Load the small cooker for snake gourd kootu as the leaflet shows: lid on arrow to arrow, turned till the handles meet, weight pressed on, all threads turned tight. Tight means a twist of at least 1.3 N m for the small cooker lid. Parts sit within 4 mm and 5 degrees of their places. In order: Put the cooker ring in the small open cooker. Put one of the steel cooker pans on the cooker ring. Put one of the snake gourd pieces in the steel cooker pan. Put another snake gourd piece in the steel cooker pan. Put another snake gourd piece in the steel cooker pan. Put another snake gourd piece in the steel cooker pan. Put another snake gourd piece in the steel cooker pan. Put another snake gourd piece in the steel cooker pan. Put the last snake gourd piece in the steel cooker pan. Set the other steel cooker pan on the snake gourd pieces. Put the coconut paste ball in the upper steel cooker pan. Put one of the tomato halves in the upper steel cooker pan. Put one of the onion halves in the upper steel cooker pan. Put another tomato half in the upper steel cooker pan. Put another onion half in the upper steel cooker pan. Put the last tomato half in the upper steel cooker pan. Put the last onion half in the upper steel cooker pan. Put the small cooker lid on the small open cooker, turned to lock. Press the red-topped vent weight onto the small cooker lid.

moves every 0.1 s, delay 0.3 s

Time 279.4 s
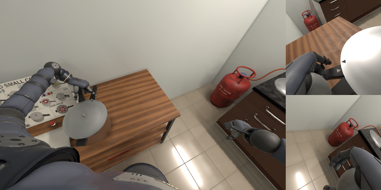C553 R610648299500600499552501586042t514518624i524575626m507576625r490540566l479539559e634565214 L409643355503595469404494474072t515512623i515395624m507456574r490460566l478461559e382588290

L501502501499500504500i500504501
L502501501499501503500i500511501
L503500502499502502500i500512501
L503500502500502502500t499494502i500504501
L502500502500502502500t499486504i500507503m500500498r500500498l501500498
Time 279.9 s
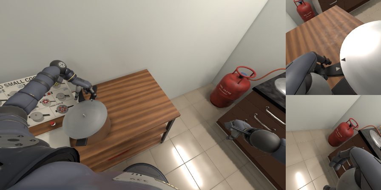C553 R610648299500600499552501586042t514518624i524575626m507576625r490540566l479539559e634565214 L409645355490593466405480475072t515514622i515397624m507456574r490460566l478461559e384588292

L502500501500502501500t499479505i500514504m500500497r500500497
L503500501499502501500t499481504i500516503m500500497r500500497l501500497
L503501501499502502500t500481503i501520502m500500497r500500497
L502502501499502502500t501488502i501516502m500500497r500500497l500500498
L502502501500502501500t501488502i501516501m500500497r500500497l500500498
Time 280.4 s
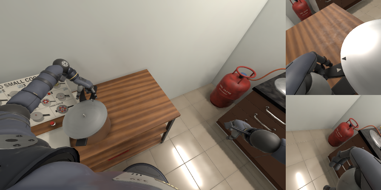C553 R610648300500600499552501586042t514518624i524575626m507576625r490540566l479539559e634565214 L410644356486593466405477478063t515508624i515403626m507456572r490460564l479461558e385588294

L501502500500502501500t501492501i500512501m500500497r500500497l500500498
L501502500499502502500t500489501i500514500m500500497r500500497l500499498
L502502500499502502500t500491501i500510501m500500497r500499497l500499498
L503502501499502502500t500489501i501513501m500500497l500499498
L503501501500502503500t500493501i501509501m500500497r500499498l500499498
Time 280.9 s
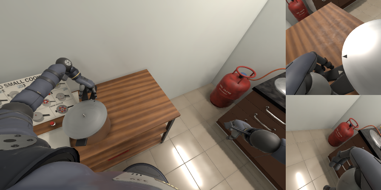C553 R610648300500600499552501586042t514518624i524575626m507576625r490540566l479539559e634565214 L412644357482592466405474482052t515500626i515410628m507456567r490460560l479460554e387589296

L503501501500502503500t500490501i501511500l500499498
L503501501499502503500t499493501i500507500m500499498r499499498
L503501501499502503500t499490501i500509500l500499499
L503501501499503503500t499493501i500505500r500499499
L504501501500503503500t499490501i500507500r500498500
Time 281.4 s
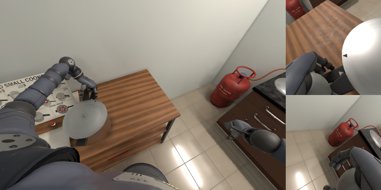C553 R610648300500600499552501586042t514518624i524575626m507576625r490540566l479539559e634565214 L413644358477591466405471485048t516498626i516414628m507456563r490459557l478459551e388589297

L504501501500502504500t499493501i500504501r500498499
L504500501499502504500t499489501i501506500r500499500
L505500502499502504500t498492501i500503500r500499499
L506500502500503504500t499489501i501506500
L506500501500503505500t498492501i500502500
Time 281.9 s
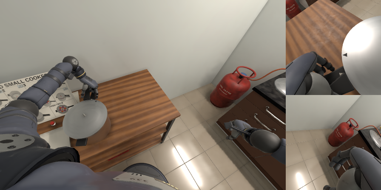C553 R610648300500600499552501586042t514518624i524575626m507576625r490540566l479539559e634565214 L414645358471589466407465489048t516498627i515416628m507455562r490457555l478458550e390589299

L506500501499502505500t498490501i500505500
L505500502499502505500t499489501i500506500r500500501
L504499502t500485501i501509499
hold
Li500509499m500500501
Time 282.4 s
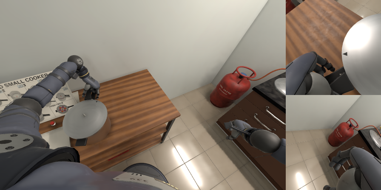C553 R610648300500600499552501586042t514518624i524575626m507576625r490540566l479539559e634565214 L416645358463587466409459493045t516497627i515418628m507455562r490456555l478458550e391589301

Lt500492500i500506499m499500500r499500499
L501500500t500490500i500508499m499500500
Lt500489500i500510498m500500499
Lt500487499i500512498m501500500r500501500
Lt501486499i501513498
Lt502479496i502520496m500500501
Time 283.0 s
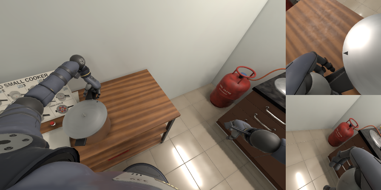C553 R610648299500600499552501586042t514518624i524575626m507576625r490540566l479539559e634565214 L416645358461586466410457494040t515492627i516420627m506455562r489456555l478458550e392589301

hold
Lt502481496i501521495
Lt502480495i502527493
Lt502481495i502527493
Lt503481496
